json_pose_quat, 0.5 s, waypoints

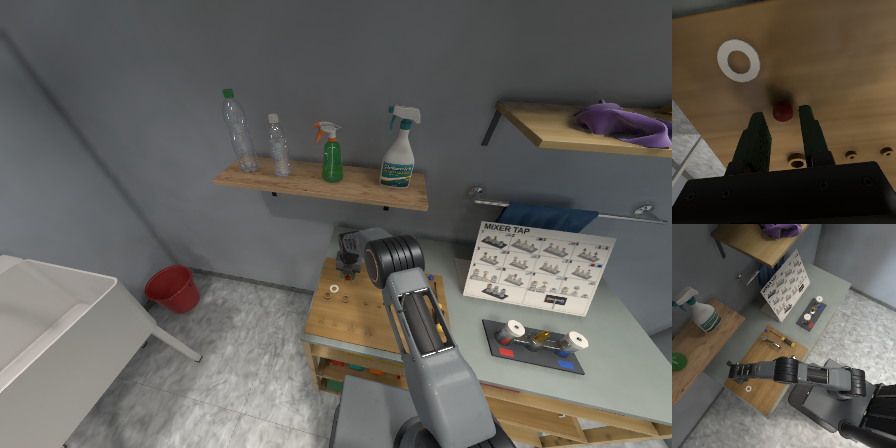R 555 250 44, -1 -1 -100, 5 -100 1, 32. Base. Camera 21 184 808, 72 16 -68, 21 -98 0
{"arm": {"position": [0.555, 0.250, 0.044], "rotation": [0.004, 1.000, 0.025, -0.004], "gripper": 0.032}, "base": [0.000, 0.000, 0.000]}

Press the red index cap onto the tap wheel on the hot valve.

{"arm": {"position": [0.555, 0.251, 0.024]}, "base": [0.000, 0.000, -0.001]}
